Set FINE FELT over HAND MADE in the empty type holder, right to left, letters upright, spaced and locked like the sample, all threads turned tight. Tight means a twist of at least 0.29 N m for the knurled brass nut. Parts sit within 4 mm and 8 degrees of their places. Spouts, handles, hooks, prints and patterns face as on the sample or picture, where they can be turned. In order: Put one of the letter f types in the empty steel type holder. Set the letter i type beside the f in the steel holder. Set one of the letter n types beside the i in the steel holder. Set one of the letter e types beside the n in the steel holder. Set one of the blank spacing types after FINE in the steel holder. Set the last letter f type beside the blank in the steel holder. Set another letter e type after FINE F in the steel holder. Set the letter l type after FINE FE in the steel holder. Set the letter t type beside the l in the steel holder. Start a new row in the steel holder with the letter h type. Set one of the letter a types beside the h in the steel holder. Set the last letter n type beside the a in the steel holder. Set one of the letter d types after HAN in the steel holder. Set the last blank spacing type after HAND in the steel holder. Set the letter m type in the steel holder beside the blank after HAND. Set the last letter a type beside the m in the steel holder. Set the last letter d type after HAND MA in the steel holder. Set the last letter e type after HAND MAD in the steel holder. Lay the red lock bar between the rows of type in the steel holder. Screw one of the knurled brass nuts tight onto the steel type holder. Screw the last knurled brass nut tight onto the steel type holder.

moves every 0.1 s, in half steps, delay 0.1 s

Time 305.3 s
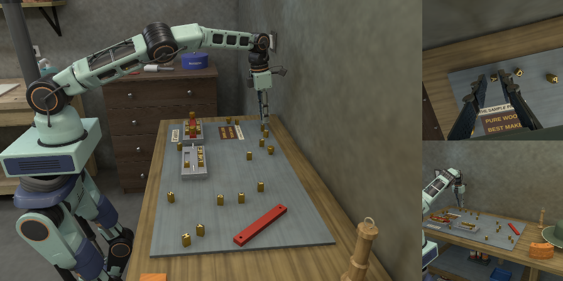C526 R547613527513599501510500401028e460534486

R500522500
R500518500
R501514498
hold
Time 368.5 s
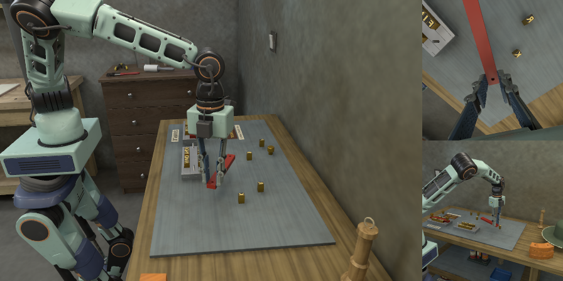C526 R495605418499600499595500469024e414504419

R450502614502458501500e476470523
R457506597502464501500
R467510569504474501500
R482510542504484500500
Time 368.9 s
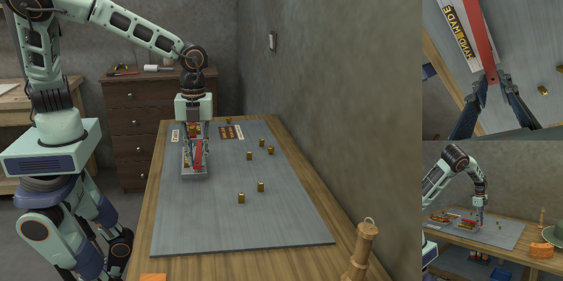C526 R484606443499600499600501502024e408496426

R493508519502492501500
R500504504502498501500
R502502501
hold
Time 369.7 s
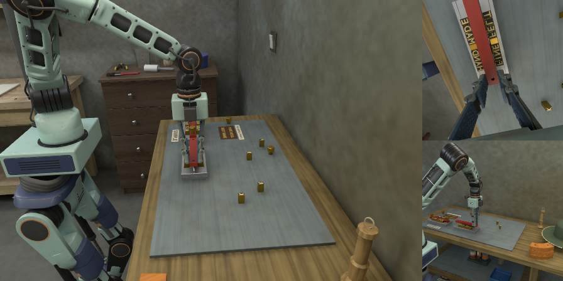C526 R483608447499600500600501507024e409496426

R502508501500498500500
R502512501
R500516500
R500516500
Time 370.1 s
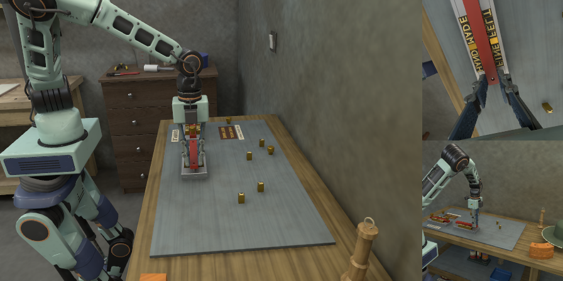C526 R483611447499600500600501508024e410497426

R500514500
R500512500
R500510500
hold
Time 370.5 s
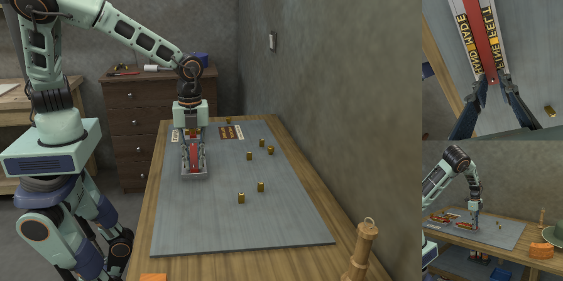C526 R483613447499600500600501508024e411498425

R500508500
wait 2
R500506500500500500510
R500502500500500500509
hold
R500498500
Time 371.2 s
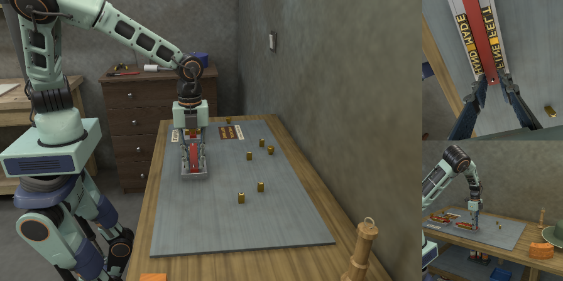C526 R483614447499600500600501508034e411498425

R500488500
R500478500
R500472500
R505472504
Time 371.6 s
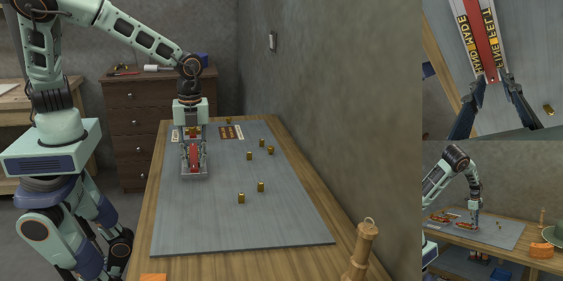C526 R483611447499600500600501508033e410497426

R525482514500502500500
R548494525
R579500541e573538506
R600500553500502500500e591550515
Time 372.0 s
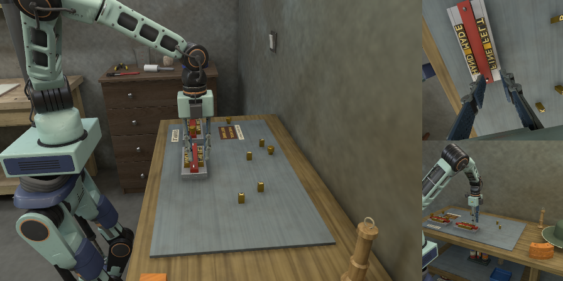C526 R490607451499600500600501507033e418500427

R611502562500504500500e600556530
R615502563
R615500563501502498500
R616500561501504498500
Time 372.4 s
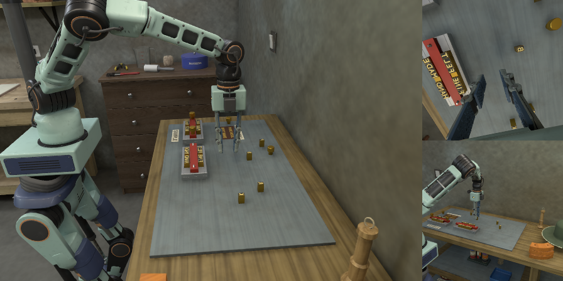C526 R512607462498600500600502505033e435510433

R614502561
R608506558499502497500
R587510546
R563514532500502496500
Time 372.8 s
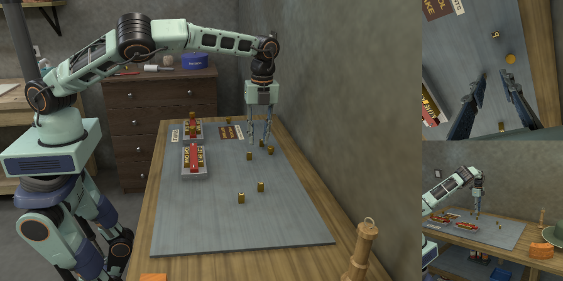C526 R537608475497600500600503503033e455527450

R533512515
R513508505
hold
hold
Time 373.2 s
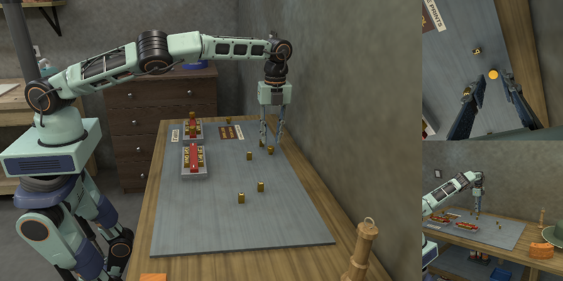C526 R545611479498600500600502502033e461536459

hold
R501510498
R501522498
R501528498
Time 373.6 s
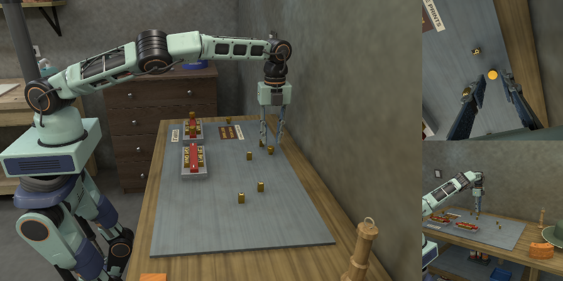C526 R545612479499600500600501502033e461536458

R501526498
R500520500
R500514500
hold
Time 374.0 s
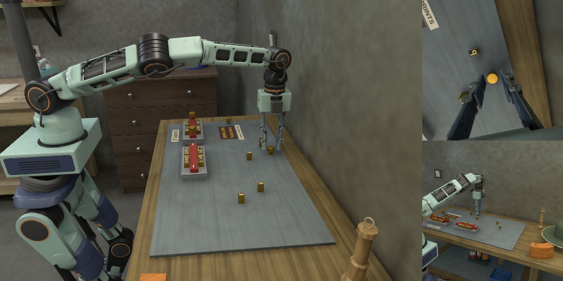C526 R545617479499600500600501502033e461538458

hold
hold
R500500500500500500477
hold
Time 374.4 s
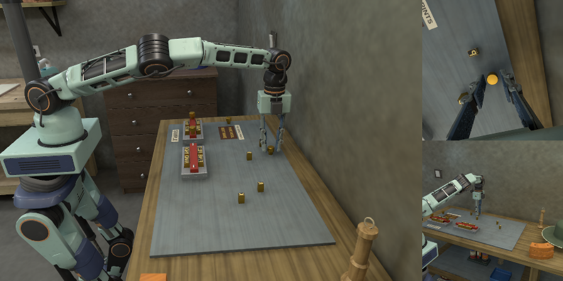C526 R545618479499600500600501502033e461538458

hold
hold
hold
hold
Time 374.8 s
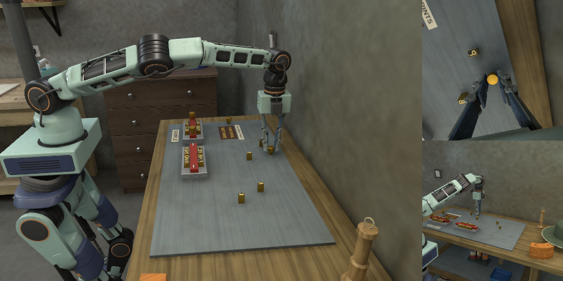C526 R545618479499600500600501502022e461538458

R500492500
R498476499500498500500e499496497
R485460501500486500500e489478483
R465448502500466500500
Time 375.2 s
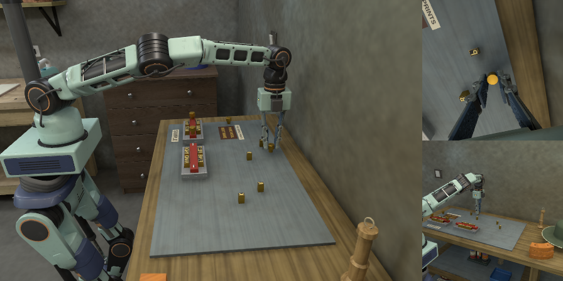C526 R545615479499600500600501504022e461537458

R439448502500442500500
R413460503499416502500
R399478502501402503500
R390492503501394503500e440452428
